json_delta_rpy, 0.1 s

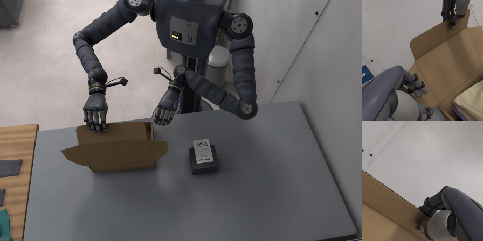R 641 -120 327, 69 36 -63, 55 30 78, 0, tips 16 41 124, 23 53 125, 5 52 126, -12 53 121, -26 56 109. L 472 29 223, 55 -11 -83, -83 -10 -54, 23, tips 15 -28 125, 21 -66 125, 4 -66 125, -13 -66 121, -27 -68 109. Base. Camera 965 296 1196, -47 -16 -87, -36 93 3

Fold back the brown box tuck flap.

{}
